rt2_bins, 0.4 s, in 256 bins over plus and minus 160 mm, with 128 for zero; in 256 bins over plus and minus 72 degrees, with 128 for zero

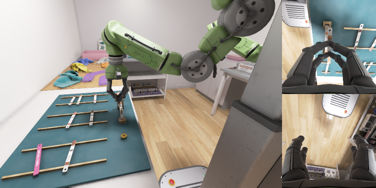R 332 -71 136, 0 0 -100, -28 96 0, 126, tips 18 -74 147, 18 74 147, -18 74 147, -18 -74 147. L 201 447 107, 0 0 -100, -4 100 0, 0, tips 18 6 147, 18 -6 147, -18 -6 147, -18 8 147. Base. Camera -317 451 370, 88 -18 -44, -19 -98 2

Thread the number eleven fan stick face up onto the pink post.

0 128 128 128 128 128 128 0 128 128 128 128 128 128 128 128 128 128 128 128 128 121 123 128 128 127 255 128 128 128 128 128 128 128 128 128 128 128 128 128 128 128
